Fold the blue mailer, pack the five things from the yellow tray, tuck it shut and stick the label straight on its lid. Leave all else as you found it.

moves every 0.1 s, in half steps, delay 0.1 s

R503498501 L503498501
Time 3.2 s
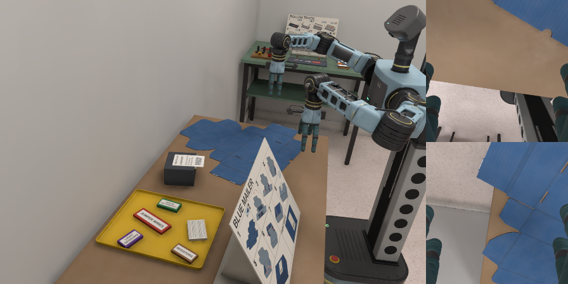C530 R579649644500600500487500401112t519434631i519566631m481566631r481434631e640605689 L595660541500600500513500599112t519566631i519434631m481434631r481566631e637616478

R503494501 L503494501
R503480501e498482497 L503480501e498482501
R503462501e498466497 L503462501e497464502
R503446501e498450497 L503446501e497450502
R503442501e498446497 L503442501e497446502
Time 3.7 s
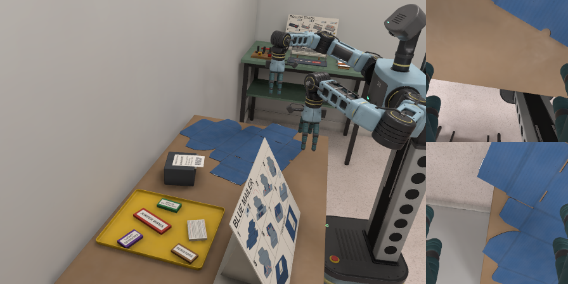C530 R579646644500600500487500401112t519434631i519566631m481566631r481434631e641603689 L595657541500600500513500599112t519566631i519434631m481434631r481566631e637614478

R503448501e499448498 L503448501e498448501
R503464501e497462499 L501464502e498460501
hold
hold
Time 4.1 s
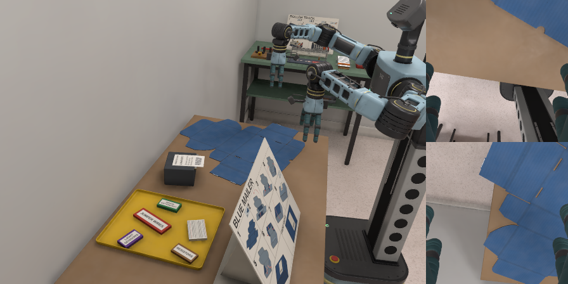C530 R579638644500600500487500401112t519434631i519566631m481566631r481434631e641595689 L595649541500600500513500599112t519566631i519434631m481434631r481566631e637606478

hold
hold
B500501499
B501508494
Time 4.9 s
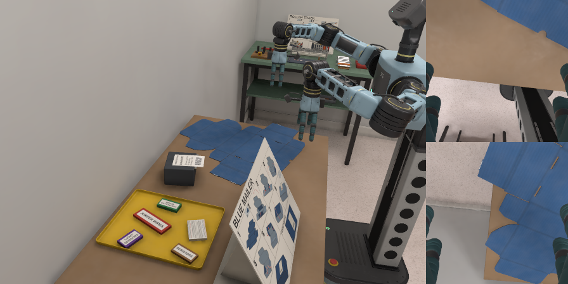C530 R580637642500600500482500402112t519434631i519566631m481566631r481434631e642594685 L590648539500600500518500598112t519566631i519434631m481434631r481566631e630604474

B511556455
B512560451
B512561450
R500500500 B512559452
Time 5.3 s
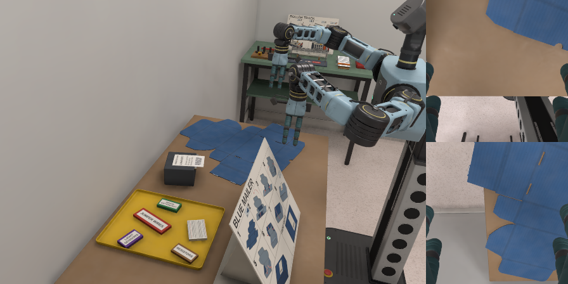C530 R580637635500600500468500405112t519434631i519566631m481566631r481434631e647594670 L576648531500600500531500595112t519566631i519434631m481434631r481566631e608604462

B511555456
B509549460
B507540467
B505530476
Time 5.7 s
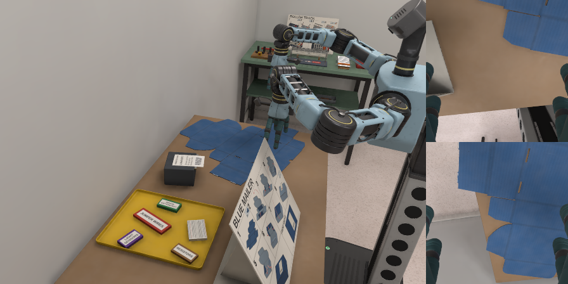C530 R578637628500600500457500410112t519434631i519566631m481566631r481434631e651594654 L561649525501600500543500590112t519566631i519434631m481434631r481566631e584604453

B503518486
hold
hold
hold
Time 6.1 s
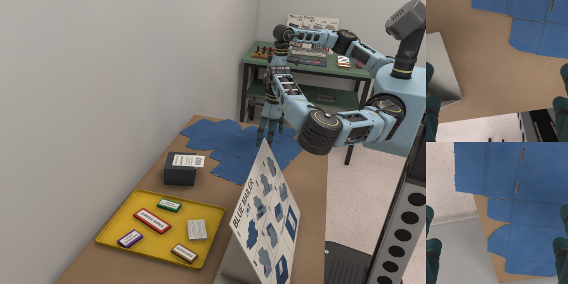C530 R578637627500600500454500411112t519434631i519566631m481566631r481434631e651594648 L557648524500600500546500589112t519566631i519434631m481434631r481566631e575604451

hold
hold
hold
hold
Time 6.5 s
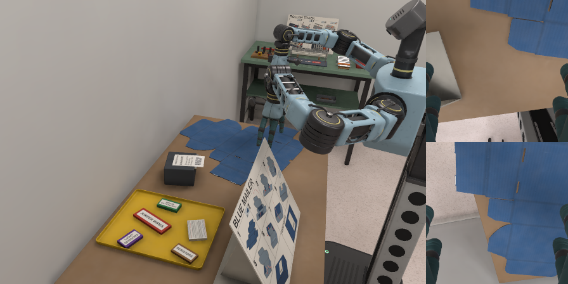C530 R578637627500600500454500411112t519434631i519566631m481566631r481434631e651594648 L558648524500600500546500589112t519566631i519434631m481434631r481566631e575604451

hold
hold
hold
hold
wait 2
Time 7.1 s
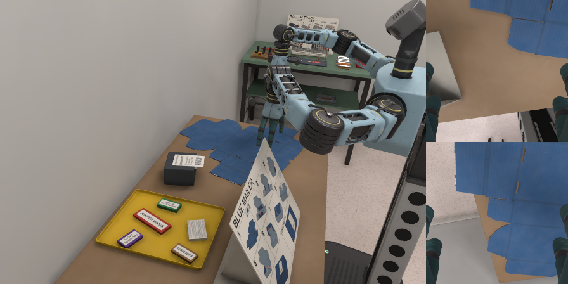C530 R578637627500600500454500411112t519434631i519566631m481566631r481434631e651594648 L558648524500600500546500589112t519566631i519434631m481434631r481566631e575604451

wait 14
R502502496498498501500
R503510482493490500500
R501526457482478502500e496512500
R502544422469462503500e494520502
R506558387454446506500e492528503
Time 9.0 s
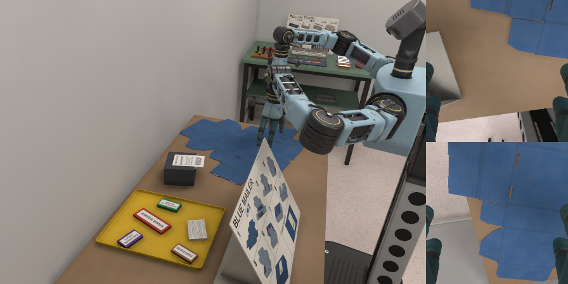C530 R578639624500600497458497409112t519434631i519566631m481566631r481434631e651595648 L558648524500600500546500589112t519566631i519434631m481434631r481566631e575604451

R515568350437434509500e491538504
R527568316420426516500e492548505
R542560288405424526500e493560507
R554540270391432534500e495570508
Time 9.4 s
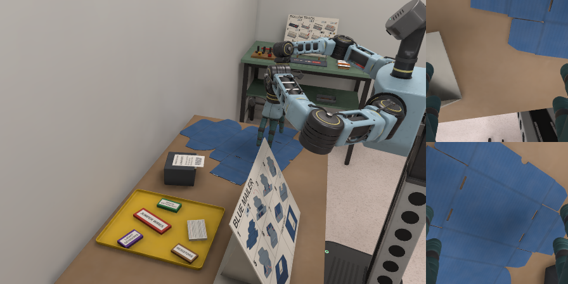C530 R580650598503593462495463407112t519434631i519566631m481566631r481434631e650599649 L558648524500600500546500589112t519566631i519434631m481434631r481566631e575604451

R561514266379446542500e500576507 Le500498500
R558486275377468548500e504582507
R542464302381496552500e509580506
R514454341398526556500e512580504
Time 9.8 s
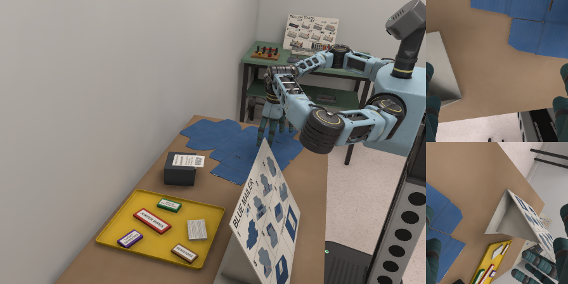C530 R589652560505554416532419450112t519434631i519566631m481566631r481434631e649610650 L558648524500600500546500589112t519566631i519434631m481434631r481566631e575604451

R479458390427552556500e514568503
R445470440463572557500e513554501
R416482492501584557500e511532502
R400490536536588556500e507510503
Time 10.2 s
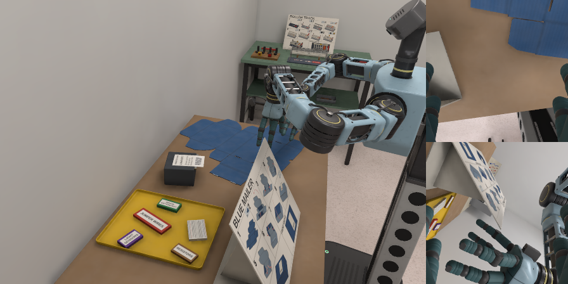C530 R586645542477516404548416474112t519434631i519566631m481566631r481434631e650620650 L558648524500600500546500589112t519566631i519434631m481434631r481566631e575604451

R397490573564586552500e501490502
R408492597587580544500e496478500
R435500606603568527500e489470498
R468514602611552510500e479466490
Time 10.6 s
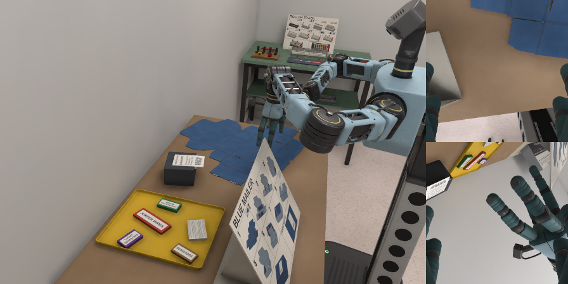C530 R568643550432523431549443433112t519434631i519566631m481566631r481434631e650620650 L558648524500600500546500589112t519566631i519434631m481434631r481566631e575604451

R508534587616532488500e469462482
R547552570616512466500e463466476
R583562551613494451500e458470472
R609562540608478438500e457472466 Le500496500
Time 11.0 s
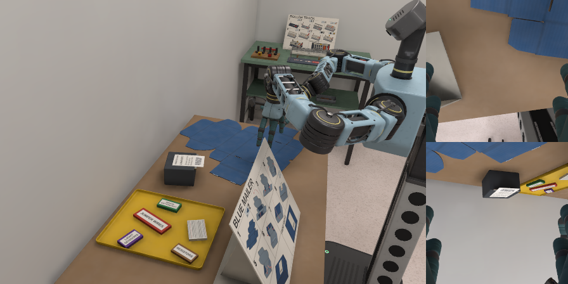C530 R567649567422558475531501405112t519434631i519566631m481566631r481434631e647614648 L558648524500600500546500589112t519566631i519434631m481434631r481566631e575604451

R625554532599466432500e457474463
R627542528589458431500e460478464 Le498502501
R621526525575456435500e466480469
R605514523560458442500e471482469
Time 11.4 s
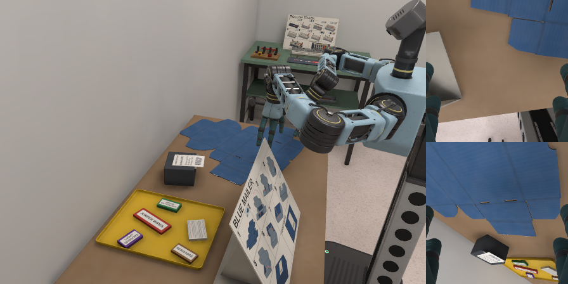C530 R584658572445584500549532419112t519434631i519566631m481566631r481434631e641611644 L558648524500600500546500589112t519566631i519434631m481434631r481566631e575604451

R587506520547464451500e477488475
R562500515534474464500e483492485
R538498511
R518498505510492489500
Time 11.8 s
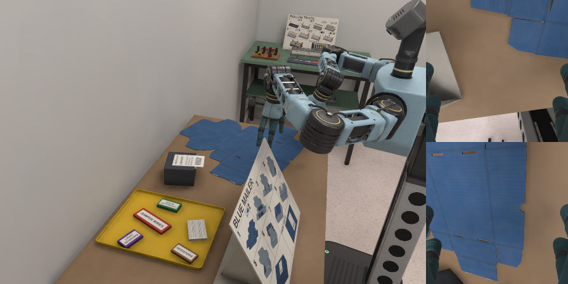C530 R599660576469594518574535443112t519434631i519566631m481566631r481434631e637608640 L558648524500600500546500589112t519566631i519434631m481434631r481566631e575604451

hold
hold
hold
hold
hold
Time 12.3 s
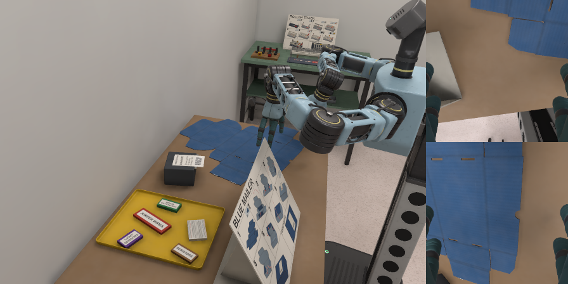C530 R601660576472594519577534446112t519434631i519566631m481566631r481434631e637608639 L558648524500600500546500589112t519566631i519434631m481434631r481566631e575604451

hold
R506498501
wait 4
R498510497501500502500t500512500i500488500m500488500r500512500 L492526539500502500500t500495500i500505500m500505500r500495500
R494518490502500503500 L483554577500506500500
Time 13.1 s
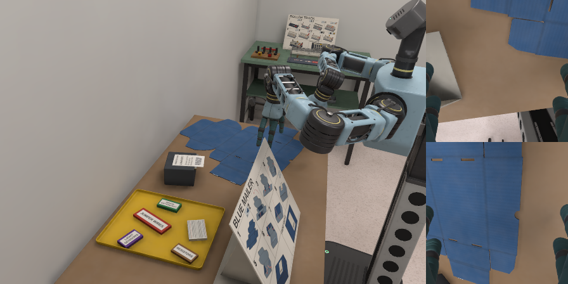C530 R601660576472594520577534446112t519434631i519566631m481566631r481434631e637608639 L558648524500600500546500589112t519566631i519434631m481434631r481566631e575604451

R488528484503500505500t500511500i500489500m500489500r500511500 L474576612500508500500t500495500i500505500m500505500r500495500
R485530484504502507500t500511499i500490499m500490499r500510499 L470584624501508502500t500496500i500505500m500505500r500496500
R485530481504500507500t500511498i500489500m500489500r500511500 L471588625501508502500t500493501i500510502m500510502r500490502
R485530481504500507500t500511493i500489495m500489495r500511495 L472588627502508503500t500498500i500502500m500502500r500498500
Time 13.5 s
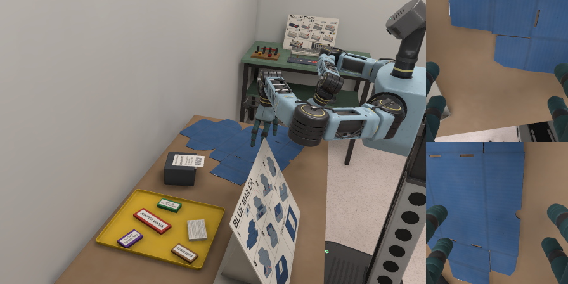C530 R599663575471593521576536446091t519447631i519554631m481554631r481446631e634609637 L554656536501600499549500587105t519560631i519439631m481439631r481561631e568606464

R485530481504500507500t500515485i500488489m500488489r500512489 L474588626502510503500t500492501i500513502m500513502r500487502
R485530481t500515483i500483482m500483482r500517482 L472588627502510503500t500502499i500497499m500497499r500502499
R486530483502500506500t500512486i500486484m500486484r500514484 L472588627502510503500
R486530483503500508500t500508492i500489488m500489488r500511488 L471586625502508503500
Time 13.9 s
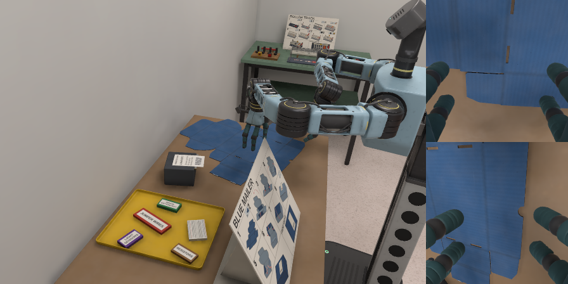C530 R596668572468592524575540447054t519467618i519537622m481537622r481463622e631611632 L549672558501600499553500585089t519554632i519448633m481448633r481552633e564611484

R486530483504500507500t500503497i500496495m500496495r500504495 L473586617504508502500
R485530481504500507500t500502498i500497497m500497497r500503497 L478586602505506504500
R484530479504500507500t500501500i500499500m500499500r500501500 L485578574
R484530479t500504498i500494498m500494498r500506498 L494568542503504505500
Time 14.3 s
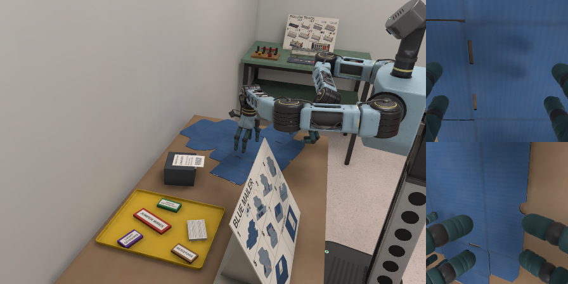C530 R594673569465590526573543447037t519474610i519527612m481527612r481473612e628614628 L544685575502600498557500582099t519558631i519442631m481442631r481557631e566619505

R484530479503500505500t500500499i500499499m500499499r500501499 L497558518r500501500e514524534
R484530479503500505500t500503498i500495497m500495497r500505497 L499548506
R485530481504500507500t500498501i500501499m500501499r500499499 L501534502501500502500
R485530481503498508500
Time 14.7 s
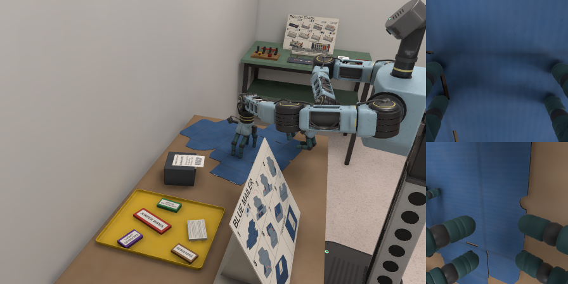C530 R590678566463588528572547448031t519476609i519524610m481524610r481476610e626616624 L543696582500600500558500581100t519558631i519441631m481442631r481558631e569623513

R482532483503498508500t500498501
R480534484503500505500 Li500501500m500501500
R481532481503500505500
R481530481503500505500
